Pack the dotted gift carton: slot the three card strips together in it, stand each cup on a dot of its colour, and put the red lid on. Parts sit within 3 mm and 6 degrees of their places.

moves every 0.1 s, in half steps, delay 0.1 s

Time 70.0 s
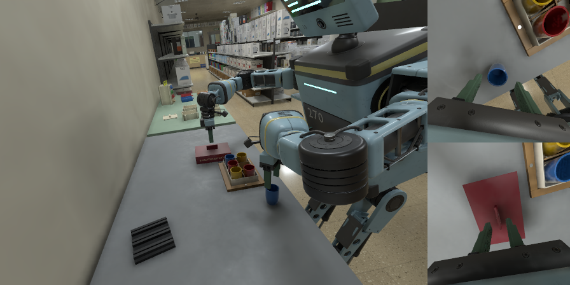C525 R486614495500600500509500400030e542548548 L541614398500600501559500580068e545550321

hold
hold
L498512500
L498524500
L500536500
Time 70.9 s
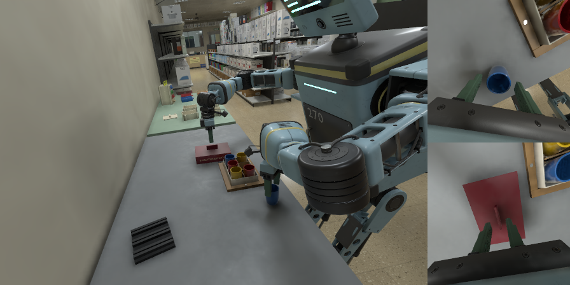C525 R486614495500600500509500400030e542548547 L541624398500600500559500580068e545556322

L500506500
hold
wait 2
L500498500500500500496
L500484500e496482501
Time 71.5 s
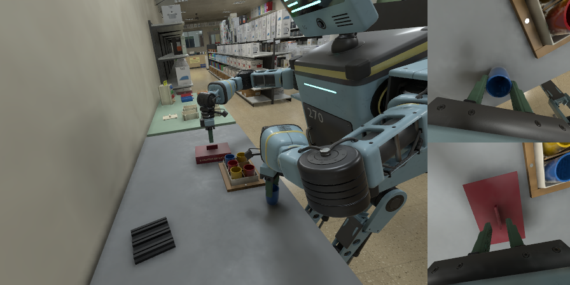C525 R486614495500600500509500400030e542548547 L541625398500600500559500580045e545556322

L500462500
L500438500
L499422504
L493426519
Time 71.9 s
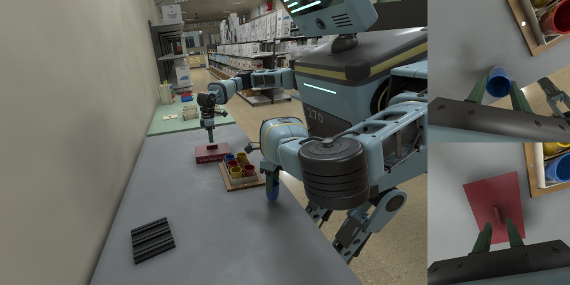C525 R486614495500600500509500400030e542548548 L541615398500600500559500580045e544548321

L486442540
L478468565
L471490585
L468502594
